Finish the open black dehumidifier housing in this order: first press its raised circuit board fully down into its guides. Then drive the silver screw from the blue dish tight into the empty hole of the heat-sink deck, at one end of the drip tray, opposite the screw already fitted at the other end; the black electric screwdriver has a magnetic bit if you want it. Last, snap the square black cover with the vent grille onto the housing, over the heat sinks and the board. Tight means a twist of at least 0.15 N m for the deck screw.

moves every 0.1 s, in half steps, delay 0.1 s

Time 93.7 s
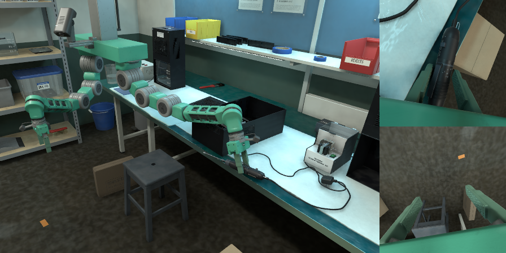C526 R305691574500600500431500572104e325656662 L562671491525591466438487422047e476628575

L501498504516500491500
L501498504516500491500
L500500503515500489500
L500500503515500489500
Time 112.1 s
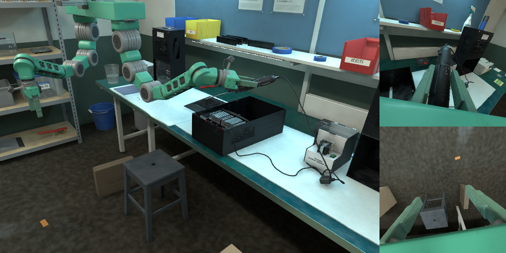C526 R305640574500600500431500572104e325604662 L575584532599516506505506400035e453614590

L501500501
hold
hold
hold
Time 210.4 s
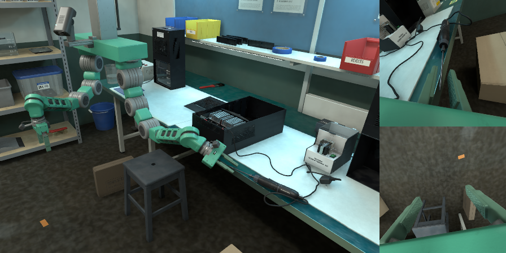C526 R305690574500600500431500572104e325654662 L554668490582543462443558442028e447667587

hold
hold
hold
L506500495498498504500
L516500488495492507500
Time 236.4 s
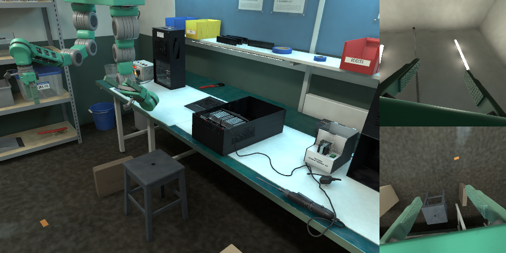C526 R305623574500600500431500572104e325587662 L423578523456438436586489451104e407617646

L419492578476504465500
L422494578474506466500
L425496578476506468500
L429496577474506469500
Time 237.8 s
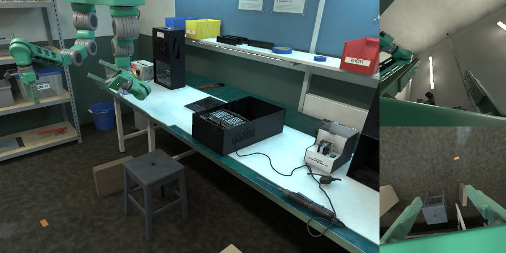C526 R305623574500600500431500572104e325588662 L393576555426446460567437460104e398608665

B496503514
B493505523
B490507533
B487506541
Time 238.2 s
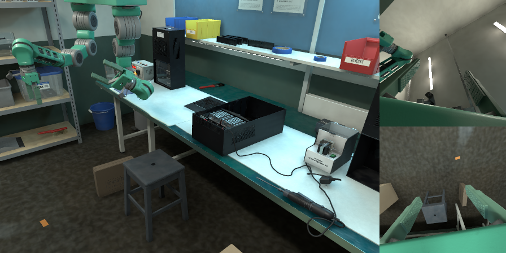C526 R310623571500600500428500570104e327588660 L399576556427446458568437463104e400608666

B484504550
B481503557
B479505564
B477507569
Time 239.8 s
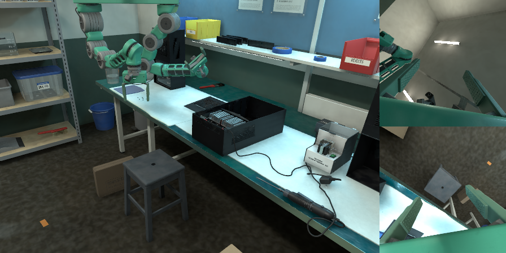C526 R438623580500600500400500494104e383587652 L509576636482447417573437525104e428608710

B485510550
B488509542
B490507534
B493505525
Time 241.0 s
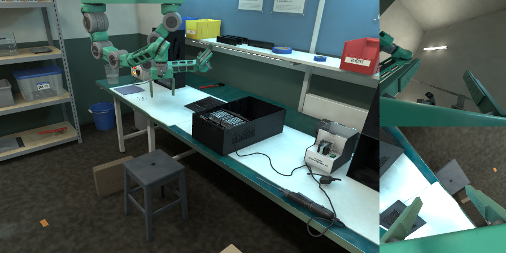C526 R466623597500600500404500474104e397588657 L524576666500446416567437540104e430608722

L538570494516490479500
L547584495521488475500
L552594498522488471500
L554594502524490470500
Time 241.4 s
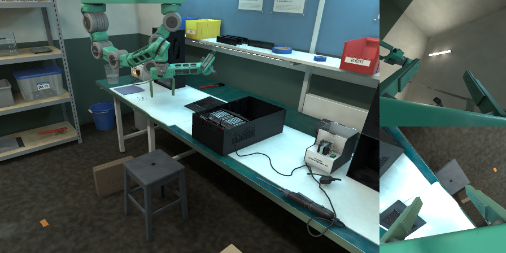C526 R466623597500600500404500474104e397588657 L530588665499454411556426537104e437612721

L552594506525492471500
L553592511525492471500
L552592515525494471500
L552588518524496470500
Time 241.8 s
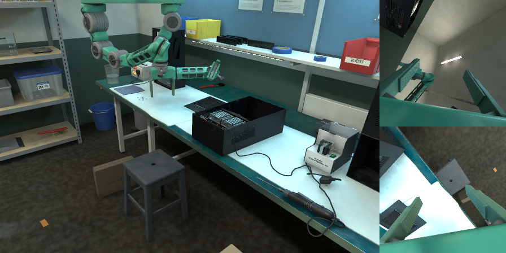C526 R466623597500600499404500474104e397588657 L541606666497469405538411527104e449617719

L551588523524498470500
L548586529525498468500
L545582534527500470500
L542578540527502470500
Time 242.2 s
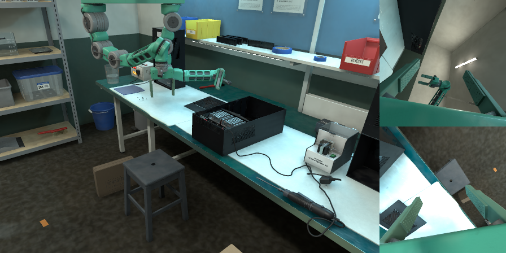C526 R466623597500600500404500474104e397588657 L551623671494486401518402513104e462620719

L541574547525506471500
L535572552524508470500
L529568558524510470500
L522562559522512471500
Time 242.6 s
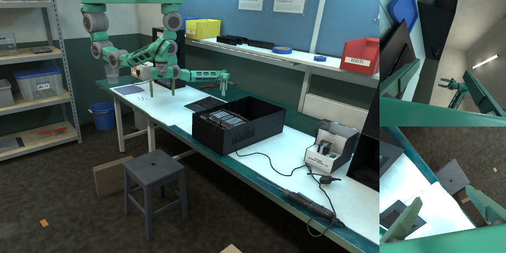C526 R466623597500600500404500474104e397588657 L558638679489503401498400497104e474621721

L515552552519512477500
L506542538515510484500
L494538514510506490500
L488532492
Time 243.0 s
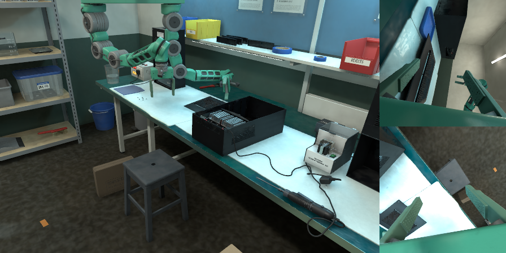C526 R466623597500600500404500474104e397588657 L562648689484518403481403485104e483621724

L488522487
hold
hold
hold
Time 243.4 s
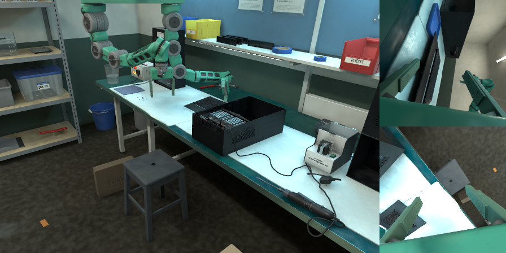C526 R465623597500600499404500474104e397588657 L560653688483520404479404483104e482621724

hold
L499500499
hold
L500500497
hold
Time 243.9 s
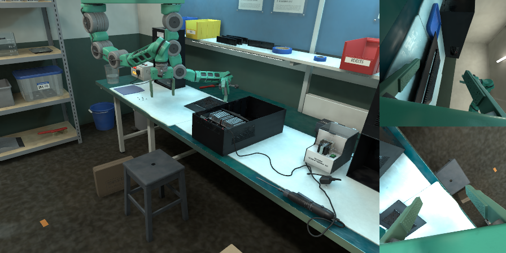C526 R466623597500600500404500474104e397588657 L560653688483520404479404483104e481621724

hold
L499500499
hold
hold
L493500490
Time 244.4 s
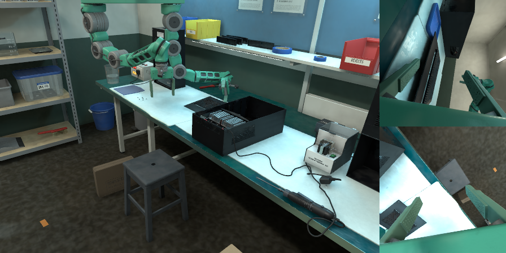C526 R466623597500600500404500474104e397588657 L560653688483520404479404483104e481621724

L485500481
L478500474
L478500474
L481500474499500499500
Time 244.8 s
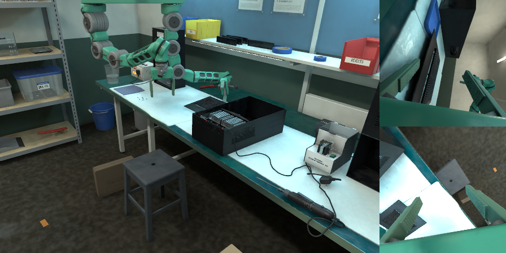C526 R466623597500600499404500474104e397588657 L557653685483521404479404483104e478621723

L484500477
L489500485
hold
L499500499
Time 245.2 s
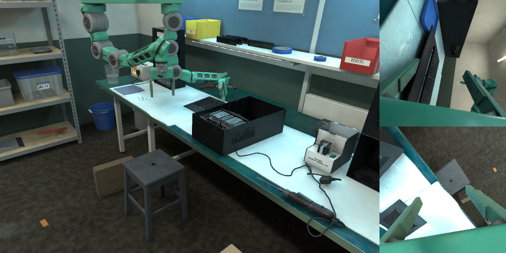C526 R466623597500600499404500474104e397588657 L554653681483520404478404484104e474621721

L500498500500500500460
L500500500500500500460
L500500500500500500460
hold
hold
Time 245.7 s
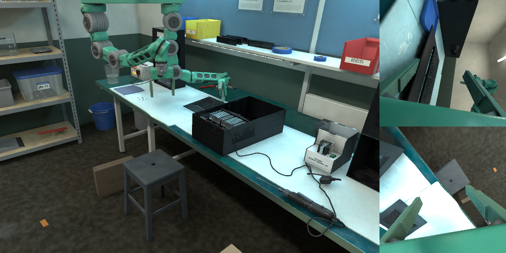C526 R466623597500600500404500474104e397588657 L554653680483520404478404484104e474621721

L500500500500500500460
L500500500500500500460
L500500500500500500460
L500500500500500500460
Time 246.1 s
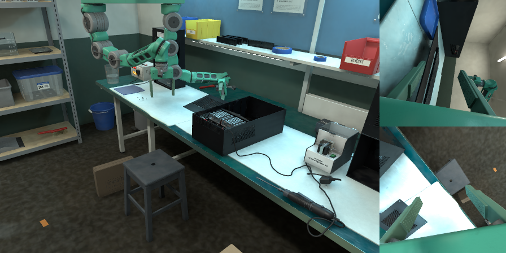C526 R466623597500600500404500474104e397588657 L554653680483520404479404484071e474621721

L500498500500500500460
L500498500500500500460
L500500500500500500460
L500500500500500500460
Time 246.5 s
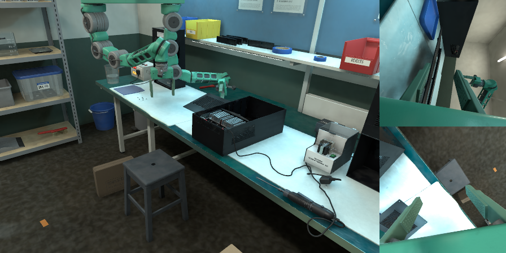C526 R466623597500600500404500474104e397588657 L554653680483520404479404483049e474621721

L500500500500500500460
hold
hold
hold
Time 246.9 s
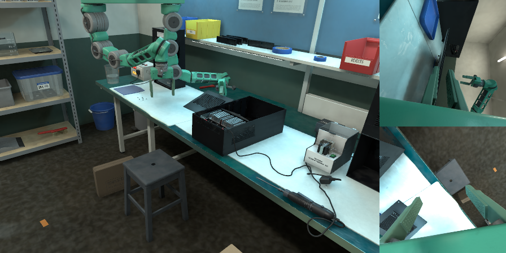C526 R466623597500600500404500474104e397588657 L554653680483520404479404483013e474621721

hold
hold
hold
hold
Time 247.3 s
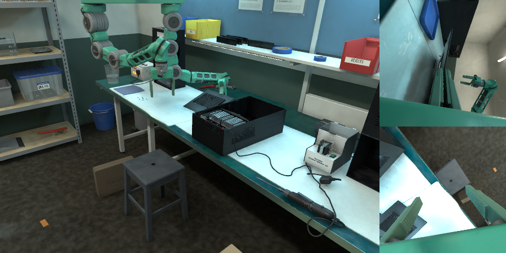C526 R466623597500600500404500474104e397588657 L554653680483521404478404483002e474621721

hold
hold
hold
L503498500
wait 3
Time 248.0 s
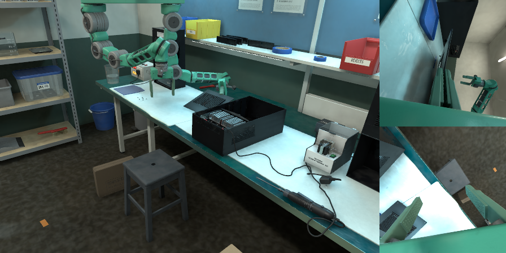C526 R466623597500600500404500474104e397588657 L554653680483521404478404483002e474621721

L500500500
hold
L499488499
L497468497
L493448490
L494436481499500501500
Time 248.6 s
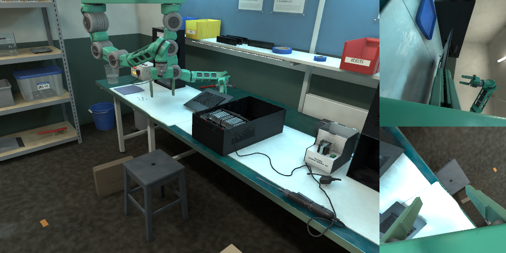C526 R466623597500600500404500474104e397588657 L554649680483521404478404483002e473621721

L490426468
L489412456
L487404444
L485400437
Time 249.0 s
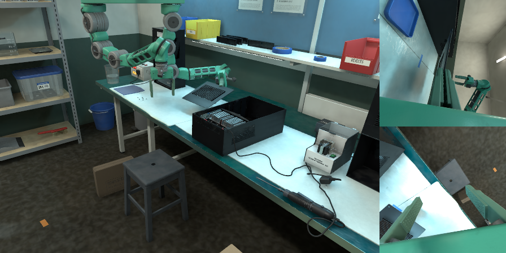C526 R466623597500600500404500474104e397588657 L552634673484521404479404483002e469621721

L490408430
L495414421
L502432408497502503500
L510448396
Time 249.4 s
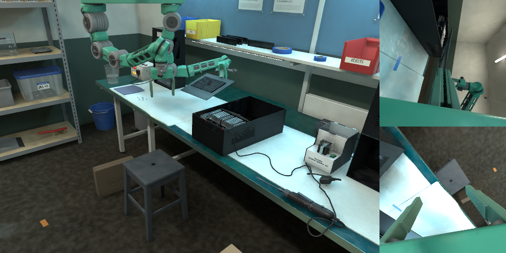C526 R466623597500600499404500474104e397588657 L550617659483521404479404483002e467620721

L517468389497502503500
L523482386
L527494385499502501500
L530500385499502501500
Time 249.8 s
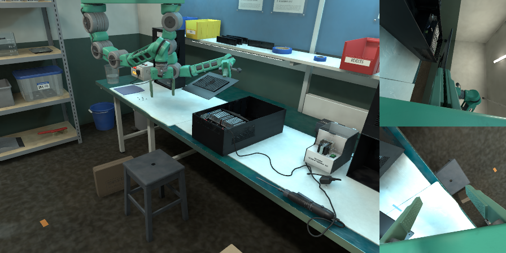C526 R466623597500600499404500474104e397588657 L553611638482519404480403485002e474620721

L530502385497502503500
L529502384
L529504384499502501500
L529504384500502503500
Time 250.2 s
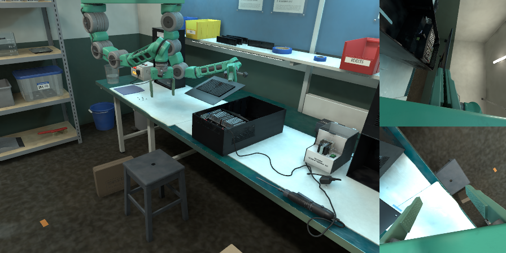C526 R466623597500600499404500474104e397588657 L558611615480518404480403486002e485619716

L531502384500502503500
L530502385499502501500
L530502385497502503500
L528504386
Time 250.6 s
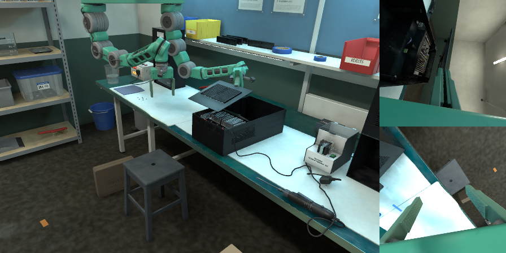C526 R466623597500600499404500474104e397588657 L563611593478517404481403487002e497615706

L527506396
L525514415500500503500
L521526440
L517536465
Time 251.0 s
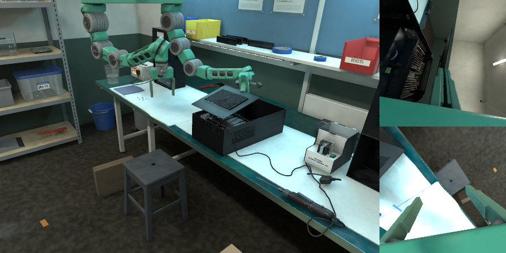C526 R466623597500600499404500474104e397588657 L568613574477516404482402488002e507608694

L512534483500500500500
L506520495
hold
hold
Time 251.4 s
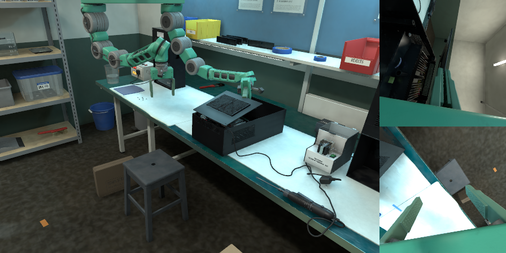C526 R466623597500600499404500474104e397588657 L570618571477516404482402488002e511605691

L503508497501500501500
L503518497
L503520497501500501500
L500516497
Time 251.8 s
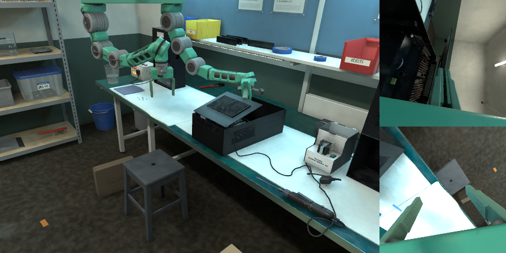C526 R466623597500600500404500474104e397588657 L570620570477517404482402487002e511605690

L497508497
L494504497500500500510
L494500497
L497498500
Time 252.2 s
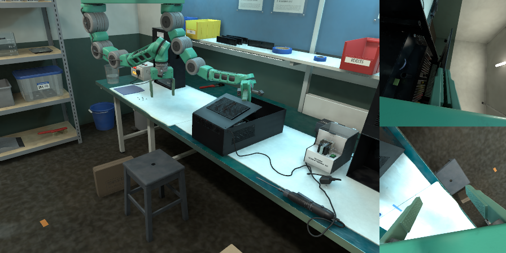C526 R466623597500600500404500474104e397588657 L570622570477518404482403487002e511605690

L499498501
hold
hold
L500502500
